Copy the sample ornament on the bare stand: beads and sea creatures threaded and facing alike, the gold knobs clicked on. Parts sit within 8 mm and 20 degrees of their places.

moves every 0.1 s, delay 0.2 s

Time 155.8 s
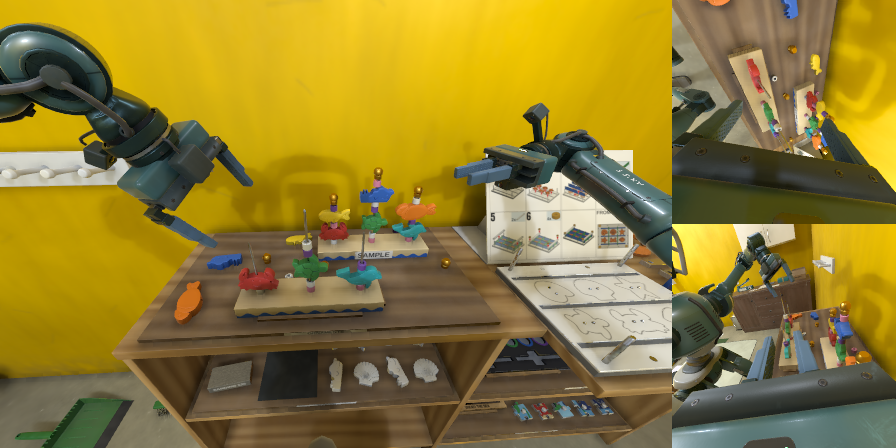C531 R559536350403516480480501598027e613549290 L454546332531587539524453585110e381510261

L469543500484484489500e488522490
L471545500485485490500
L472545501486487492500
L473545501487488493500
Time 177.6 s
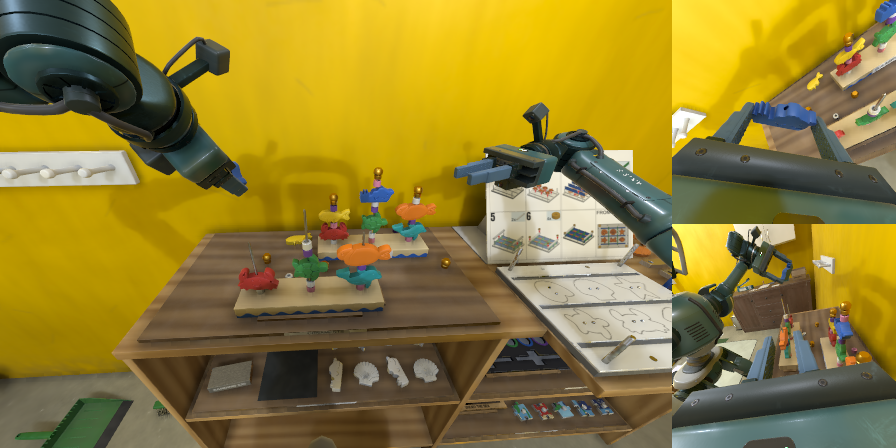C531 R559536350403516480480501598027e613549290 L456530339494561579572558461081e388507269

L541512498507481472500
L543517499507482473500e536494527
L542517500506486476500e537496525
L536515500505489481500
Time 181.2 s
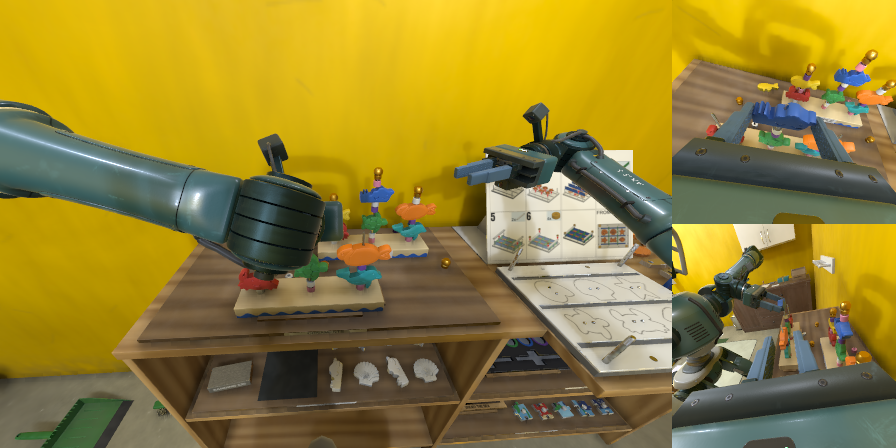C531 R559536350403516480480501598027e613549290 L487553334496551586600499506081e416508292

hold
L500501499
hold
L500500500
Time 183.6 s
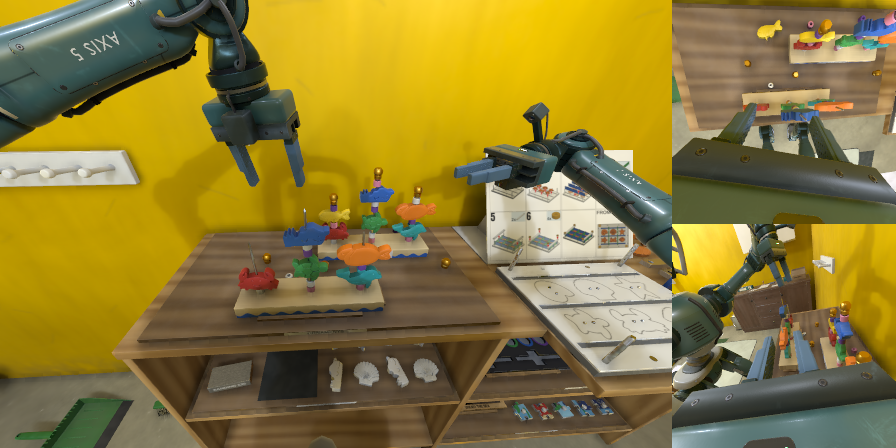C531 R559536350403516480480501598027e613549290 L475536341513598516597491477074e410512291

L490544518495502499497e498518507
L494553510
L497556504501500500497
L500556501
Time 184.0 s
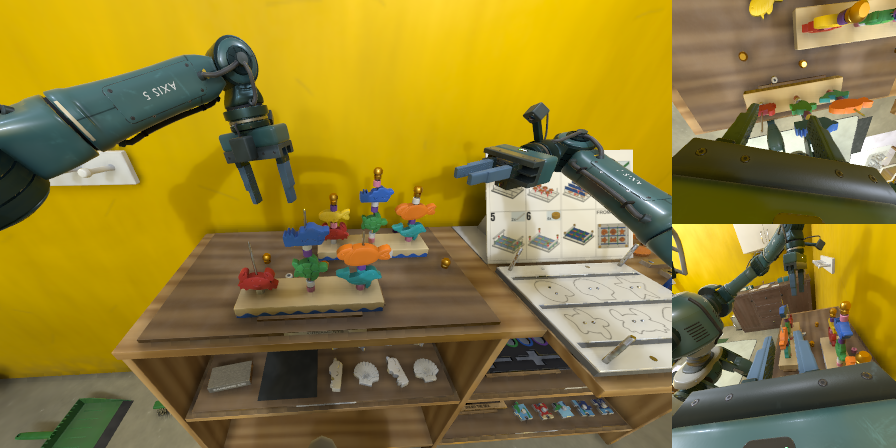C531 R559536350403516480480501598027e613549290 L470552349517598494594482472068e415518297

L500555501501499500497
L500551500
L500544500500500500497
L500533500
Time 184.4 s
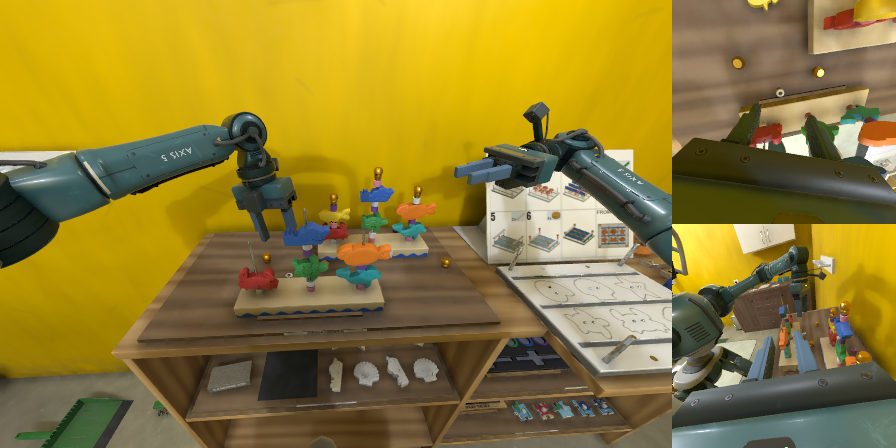C531 R559536350403516480480501598027e613549290 L470575350517598495594483472062e410529298

L500522500500500500497
L500511500
L500504500500500500496
hold
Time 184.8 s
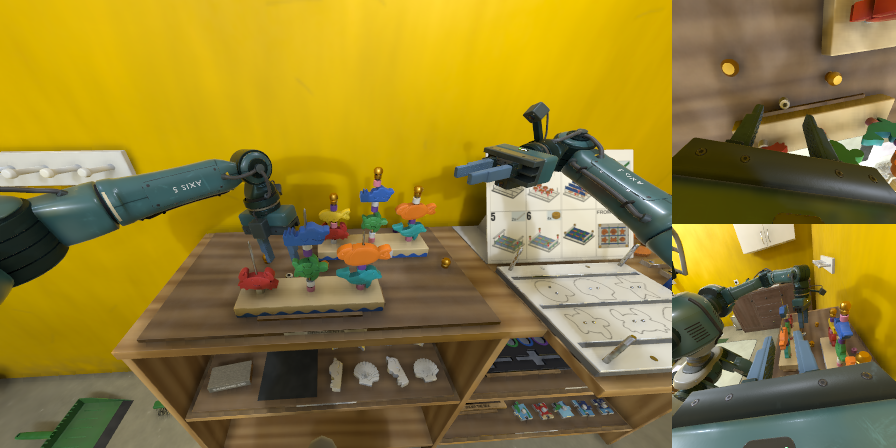C531 R559536350403516480480501598027e613549290 L470587350517598495594483472056e408536298

hold
L500499500
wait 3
L500508499
L501516498
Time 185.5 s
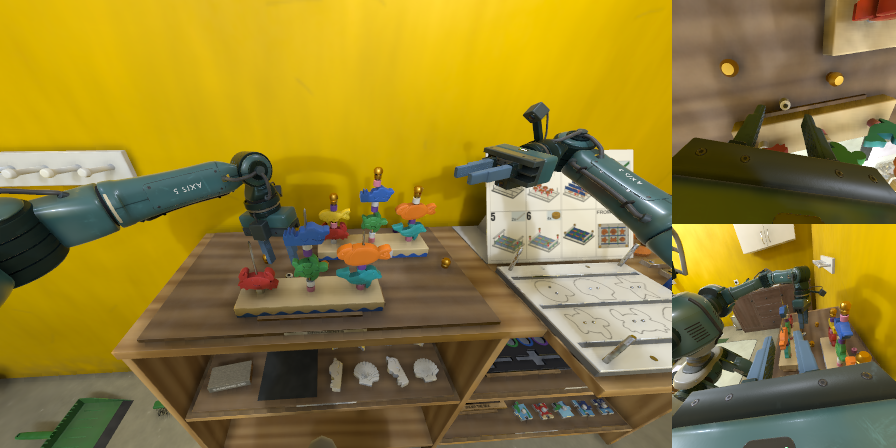C531 R559536350403516480480501598027e613549290 L470588350516598495594483472052e408537298

L501522499
L500522499
L500518500
L500512500
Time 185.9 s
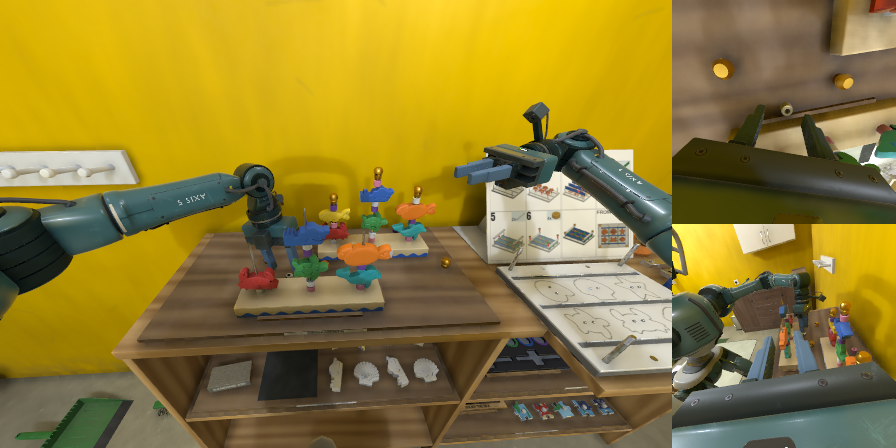C531 R559536350403516480480501598027e613549290 L470595349516599495594483472052e408539298

L500507500
hold
L500501500
hold
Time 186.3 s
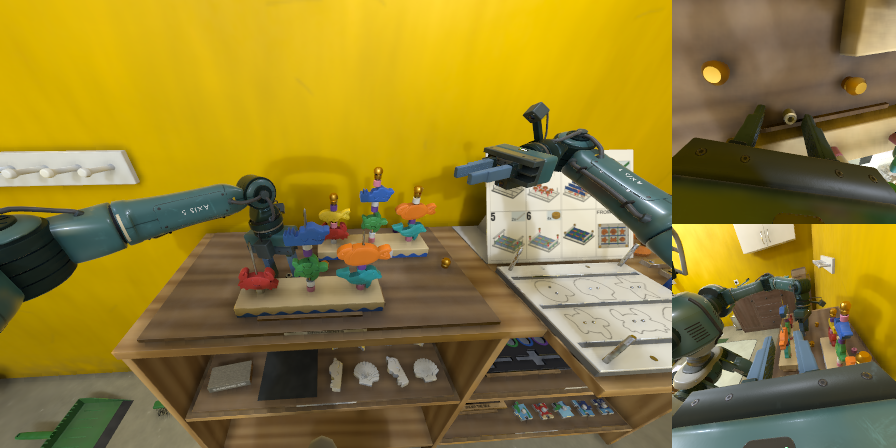C531 R559536350403516480480501598027e613549290 L470599349516599495594483472052e408542299

L500500500500500500497
hold
L500500500500500500497
hold
L500500500500500500497
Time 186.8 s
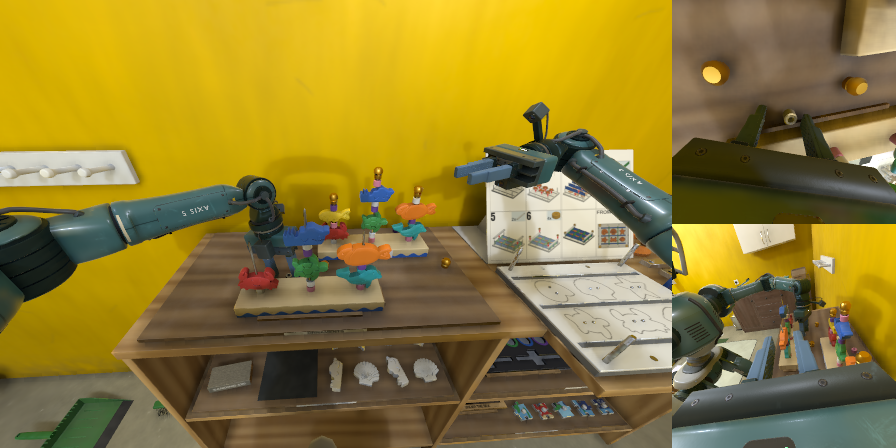C531 R559536350403516480480501598027e613549290 L470599349516599495594483472049e408542299

hold
L500500500500500500497
hold
L500500500500500500497
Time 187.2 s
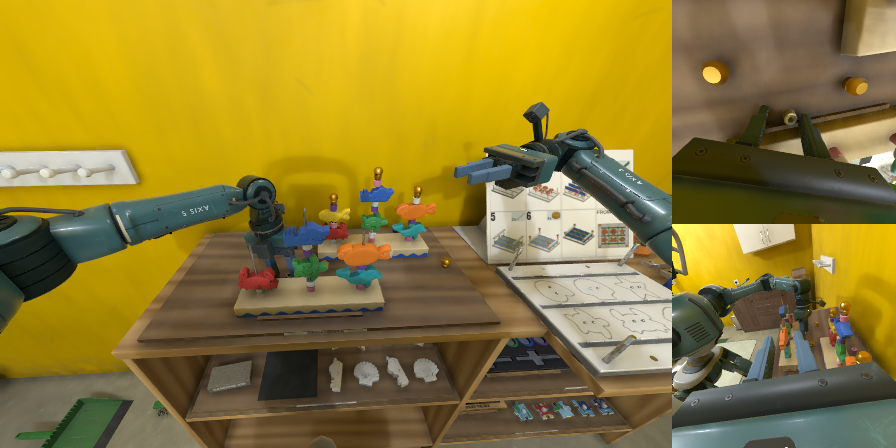C531 R559536350403516480480501598027e613549290 L470599349516599495594483472043e408542299

hold
L500500500500500500497
hold
L500500500500500500497
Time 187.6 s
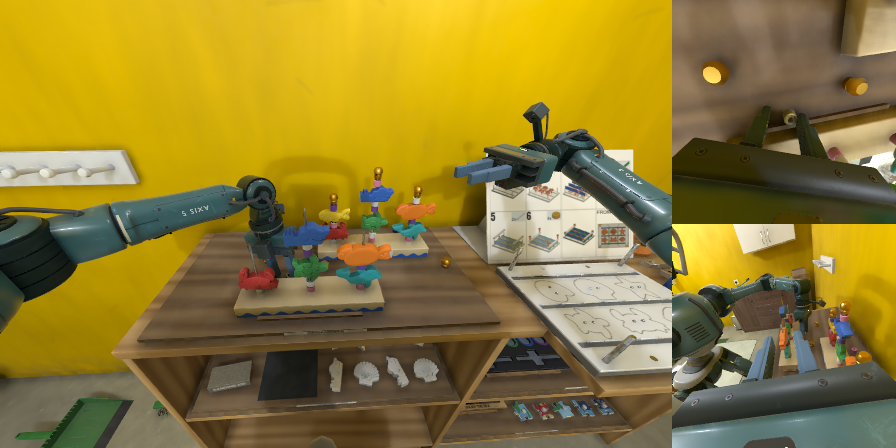C531 R559536350403516480480501598027e613549290 L470599349516599495594483472037e408542299

hold
L500500500500500500497
hold
L500500500500500500497
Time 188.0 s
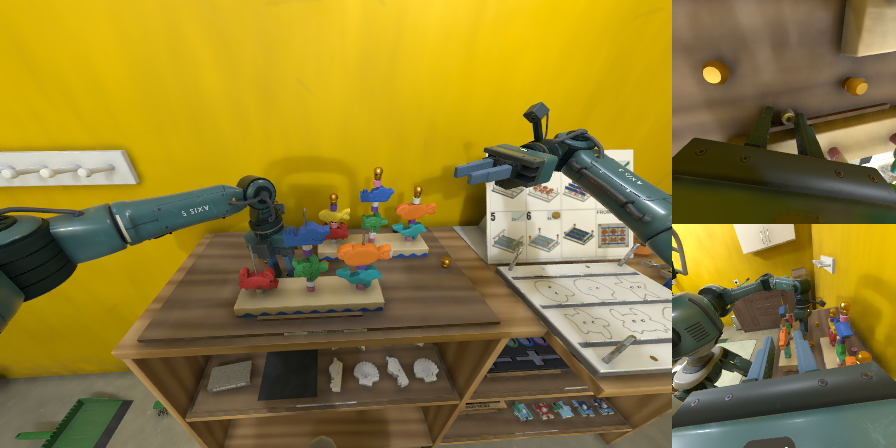C531 R559536350403516480480501598027e613549290 L470599349516599495594483472031e408542299

hold
L500500500500500500497
hold
L500500500500500500497
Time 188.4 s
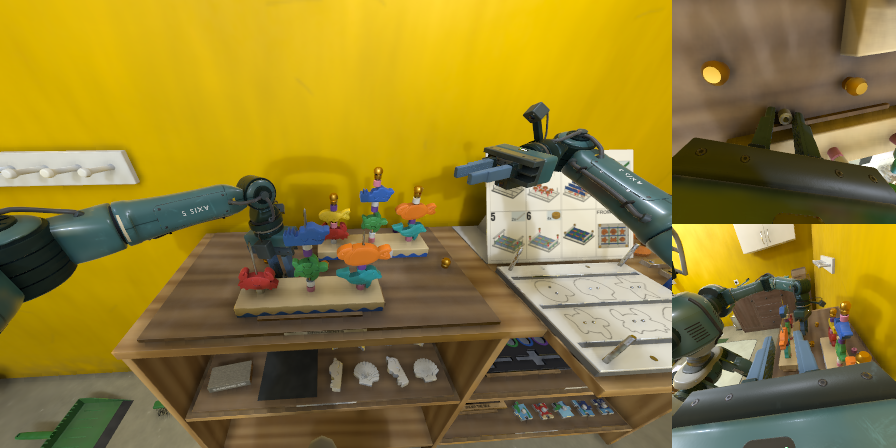C531 R559536350403516480480501598027e613549290 L470599349516599495594483472025e408542299

hold
L500500500500500500497
hold
L500500500500500500497
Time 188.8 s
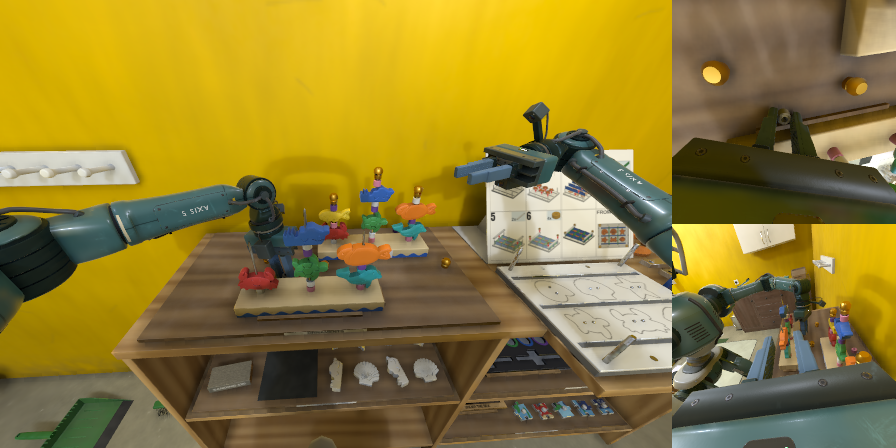C531 R559536350403516480480501598027e613549290 L470599349516599495594483472019e408542299

hold
L500500500500500500497
L500500500500500500497
L500500500500500500497
L500500500500500500497
hold
L500500500500500500497
hold
L500495500
L500487500
L500475500
L500464500
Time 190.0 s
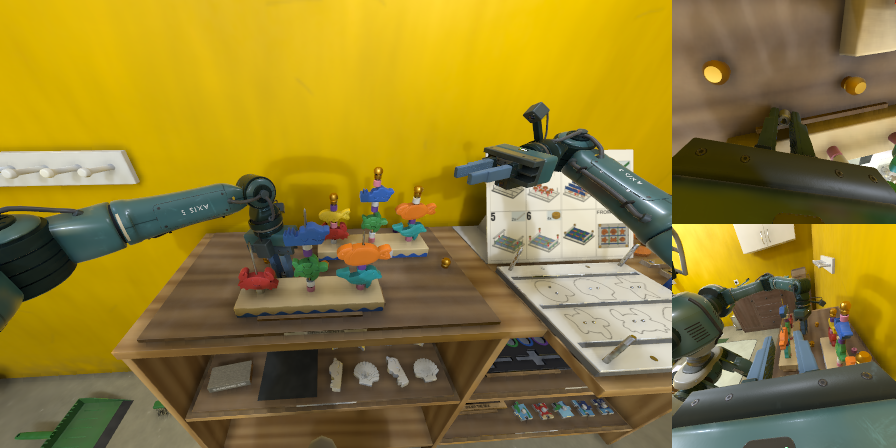C531 R559536350403516480480501598027e613549290 L470599349516599495594483472016e408542298

L500455500
L500449500
L500445500
L501444499
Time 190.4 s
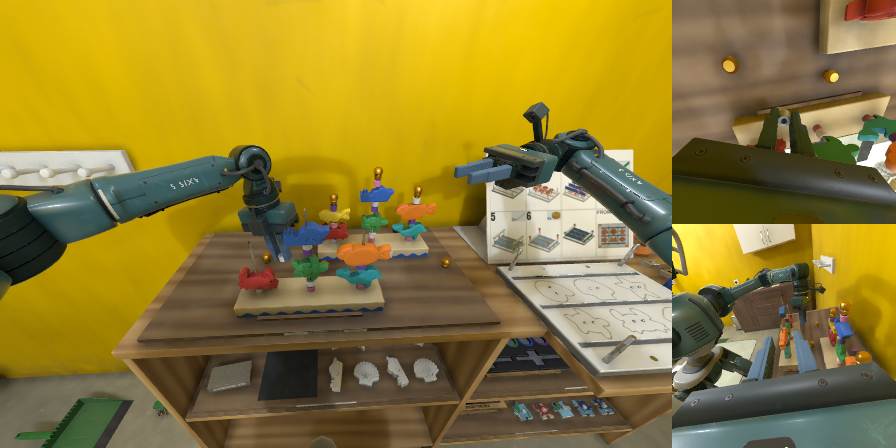C531 R559536350403516480480501598027e613549290 L470582349517598495594483472016e408536298

L507446499
L516450498
L529460496501500502500
L541473494501500504500
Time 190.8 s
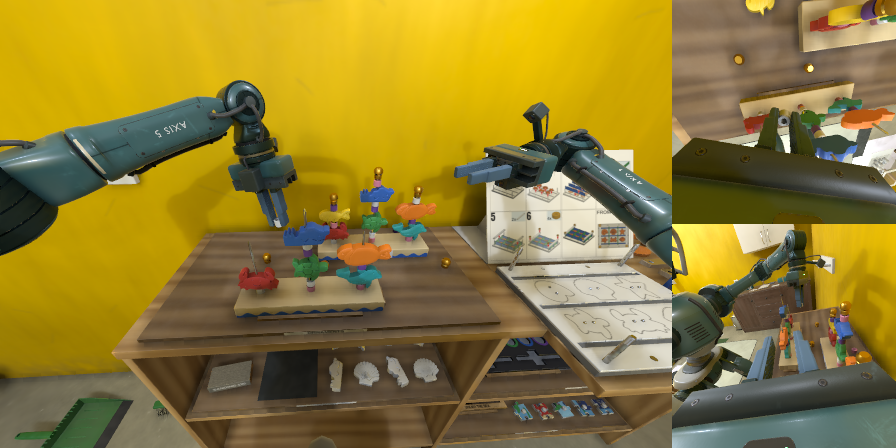C531 R559536350403516480480501598027e613549290 L472559349517598495594482472016e412525298

L550486493502500505500
L553495493502500506500
L553500493502500506500
L553501492502500506500
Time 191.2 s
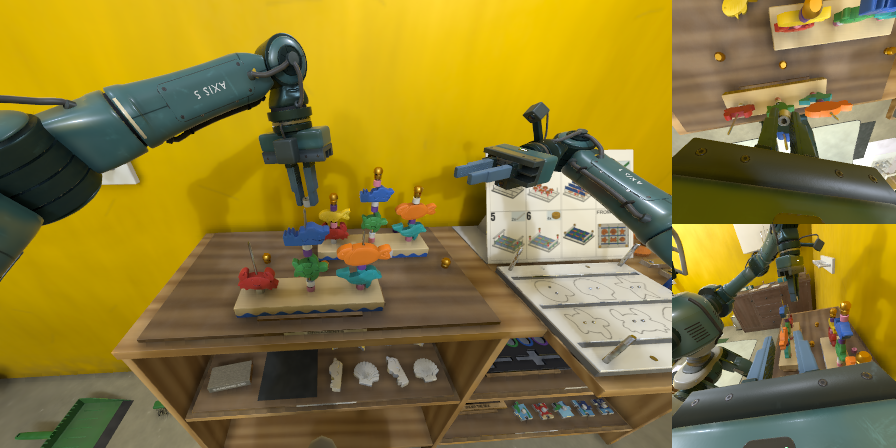C531 R559536350403516480480501598027e613549290 L487549347512599496595487472016e427517300

L547504486502500505500
L535507477502500504500
L521508475501500503500
L509508478501500502500
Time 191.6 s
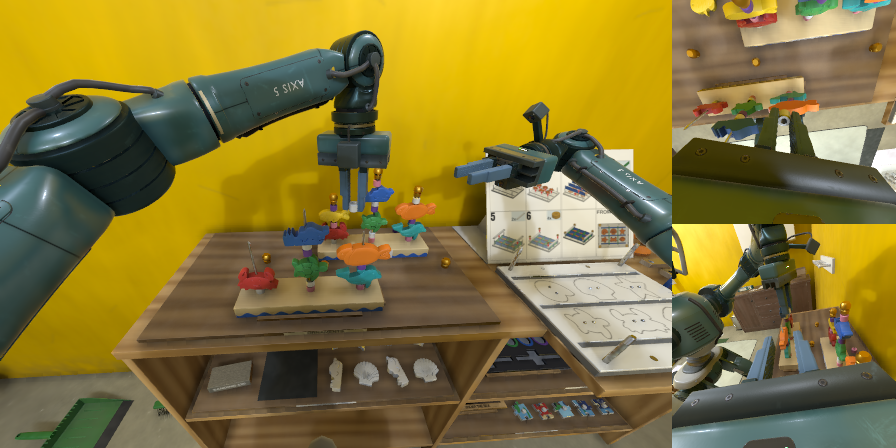C531 R559536350403516480480501598027e613549290 L510550342503600499596497471016e447514301

L503506485
hold
hold
hold
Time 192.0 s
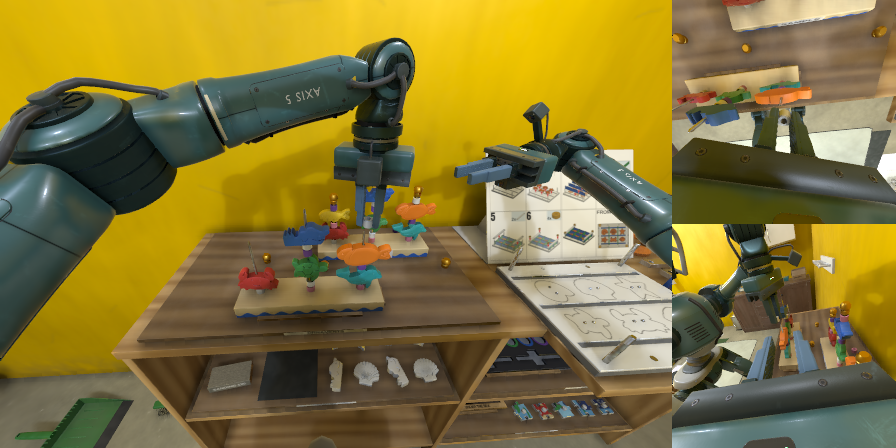C531 R559536350403516480480501598027e613549290 L514553334500600501596500471016e448514300

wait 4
L500500501
L499501503
L498503504
L498504505
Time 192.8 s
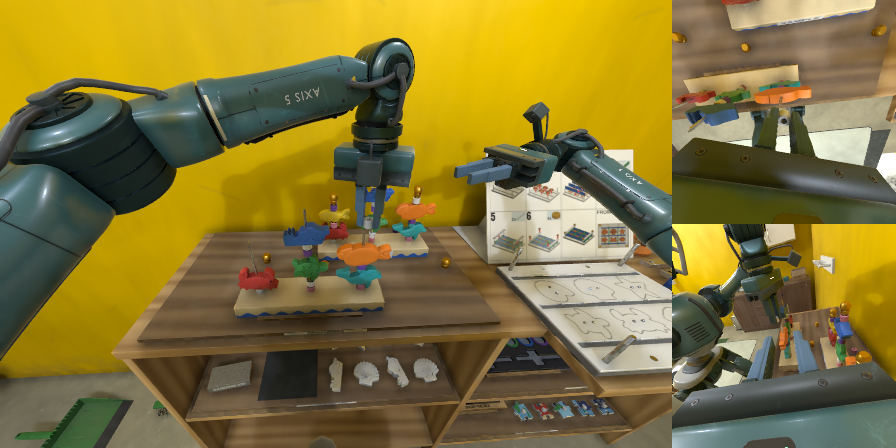C531 R559536350403516480480501598027e613549290 L514553334500600501596500471016e448514300

L499503505499500500500
L499503504
L499504503
L499505502
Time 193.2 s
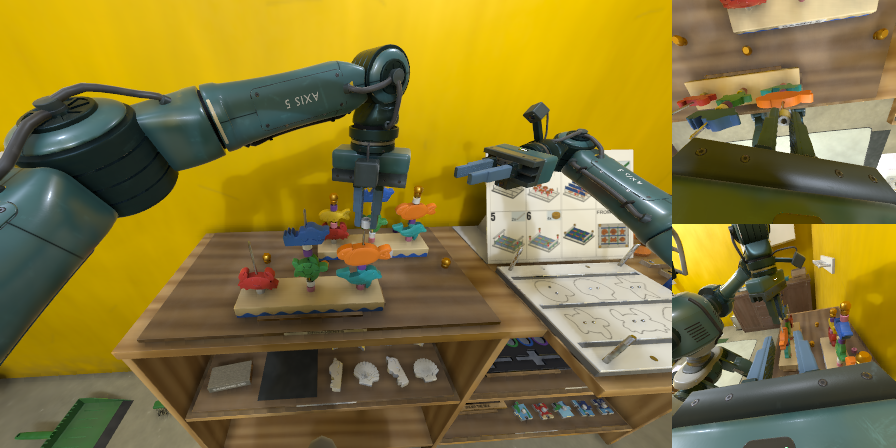C531 R559536350403516480480501598027e613549290 L513554336500600500596500471016e449515301

L500506501
L500506500
L500506500
L500506500
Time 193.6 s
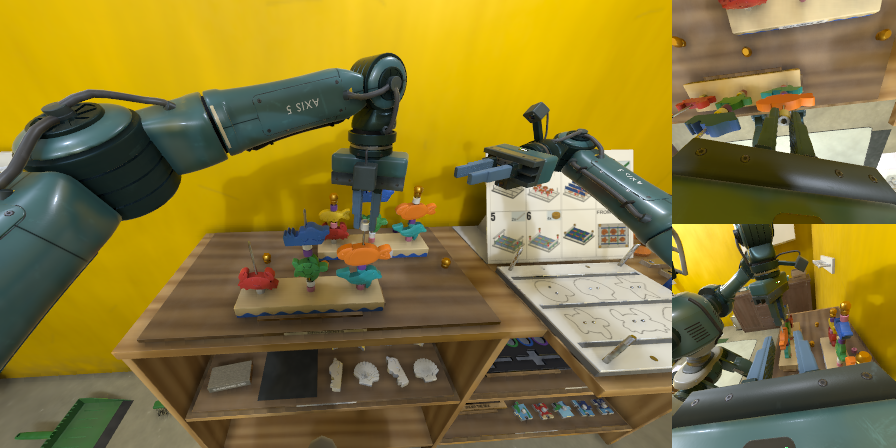C531 R559536350403516480480501598027e613549290 L513556337500600500596500471016e448516301

L500506501
hold
hold
hold
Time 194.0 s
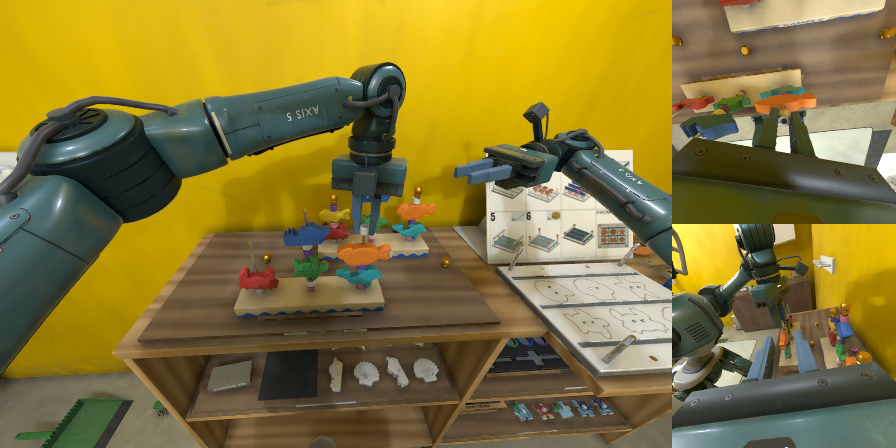C531 R559536350403516480480501598027e613549290 L513558336500600499596500471016e448517302

hold
L501505502501500500500
L501510503
L501511503
L501509502501500499511
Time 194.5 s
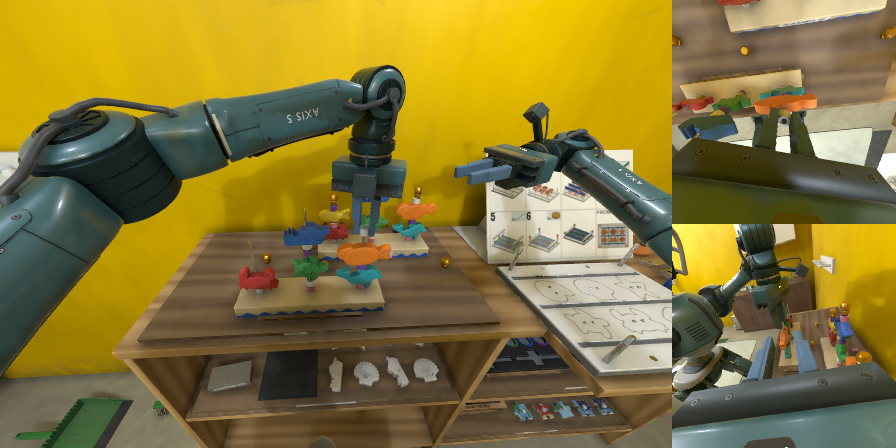C531 R559536350403516480480501598027e613549290 L513559337500600499596500471016e448517302

L501506501
hold
hold
hold
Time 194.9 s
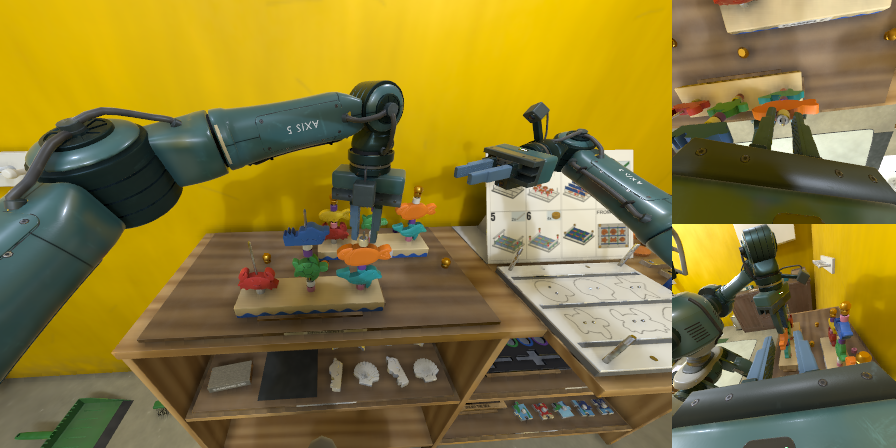C531 R559536350403516480480501598027e613549290 L513562337500600500596500471027e447519302

hold
L500491500
L499482500500499500509
L499473499
L497471501
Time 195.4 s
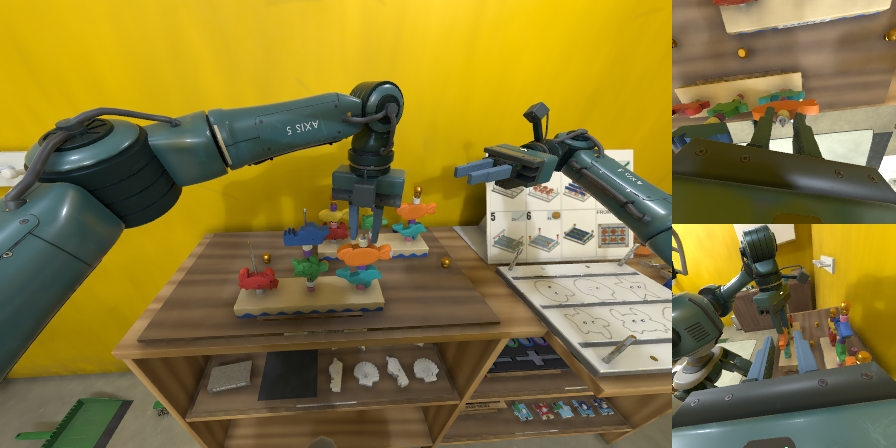C531 R559536350403516480480501598027e613549290 L513561337500600500596500471027e447518302

L488476513500497499500
L476488526501493498500
L467502534501488496500
L467514535500485495500
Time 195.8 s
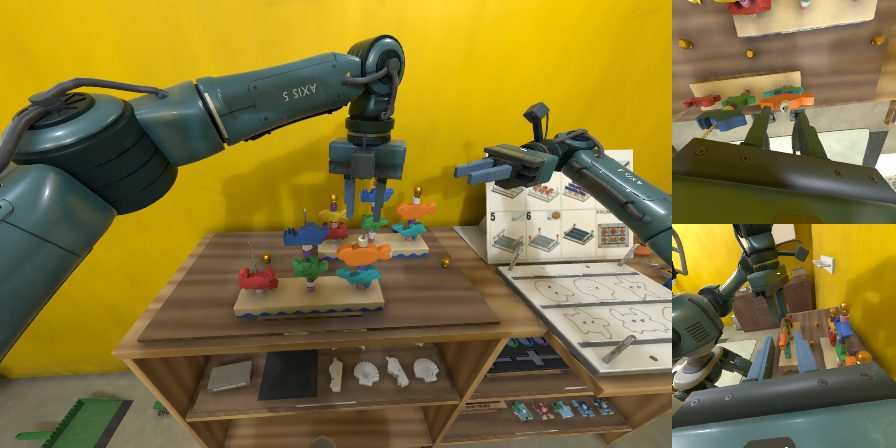C531 R559536350403516480480501598027e613549290 L512551338501600501596500472036e448514300

L474530528500482494500
L483544520500481494500
L489551513500483494500
L492552510499485494500
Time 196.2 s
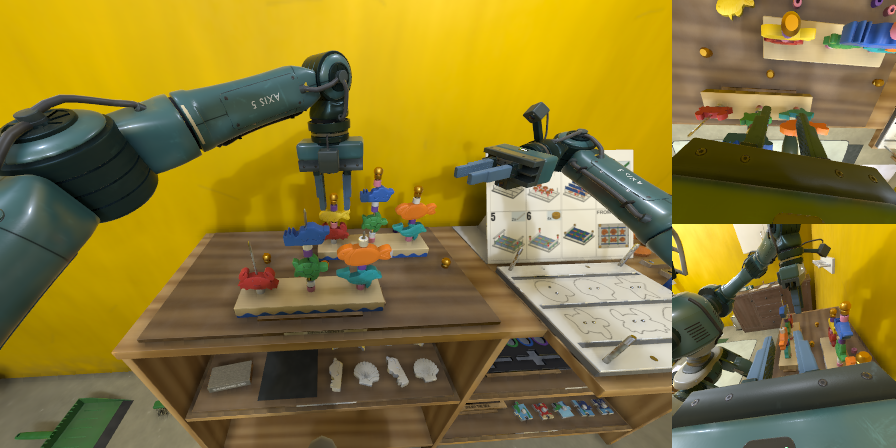C531 R559536350403516480480501598027e613549290 L499556352507600502600493494036e440518302

L493548508499487495500
L493541507499490497500
L495530506500494498500
L497521504500496499500
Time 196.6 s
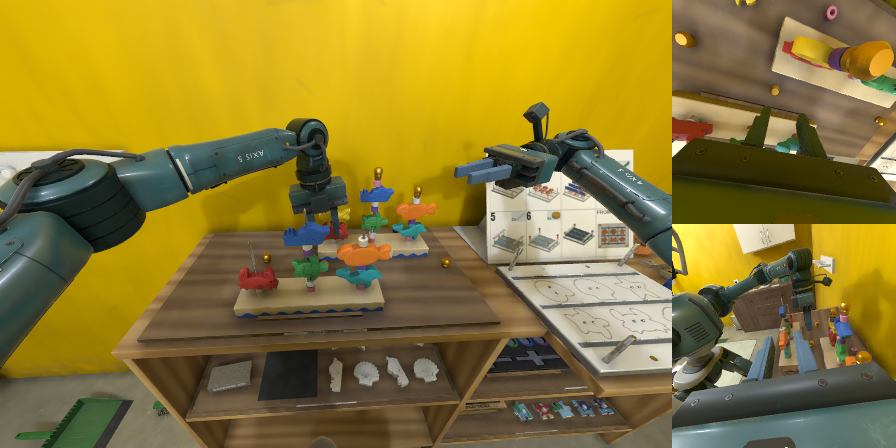C531 R559536350403516480480501598027e613549290 L494577357515599503597485517036e431530304

L499510502
hold
L500500500
hold
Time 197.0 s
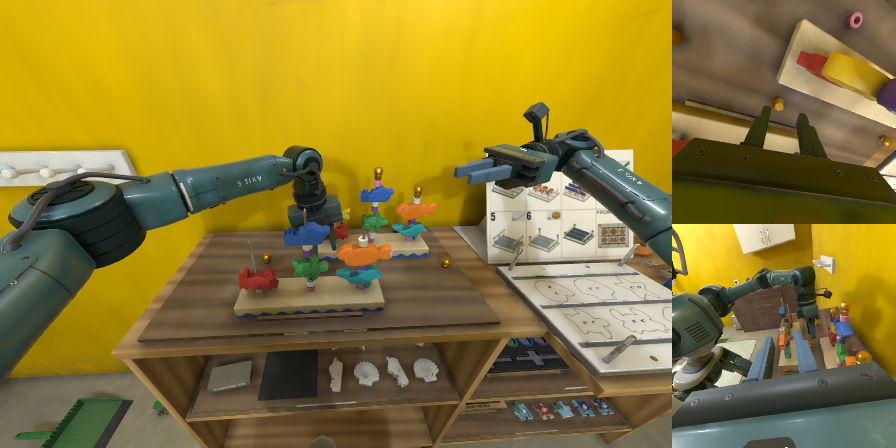C531 R559536350403516480480501598027e613549290 L493587359516599504596483523036e429535305

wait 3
L500507499500500499500
L501516497
L500522497
L500522499
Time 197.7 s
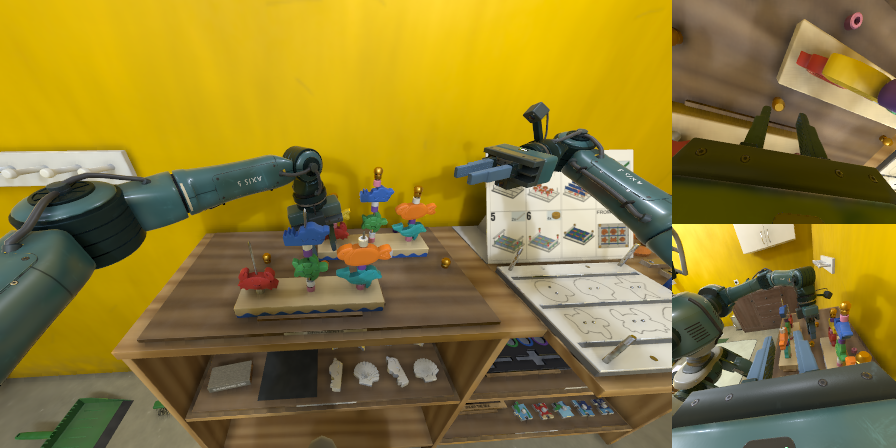C531 R559536350403516480480501598027e613549290 L493587358517599504596483523036e428535305

L500519500
L500513500
L500507500
L500503500
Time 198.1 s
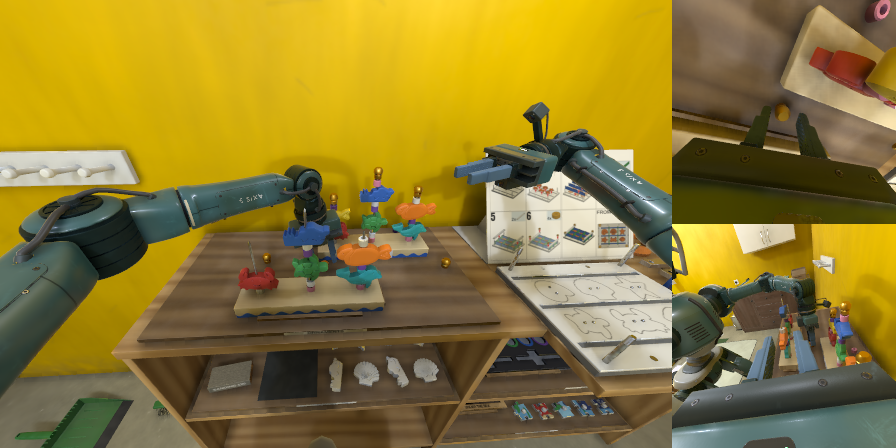C531 R559536350403516480480501598027e613549290 L493596358517598504596483523036e427539305

hold
L500500500500500500464
hold
hold
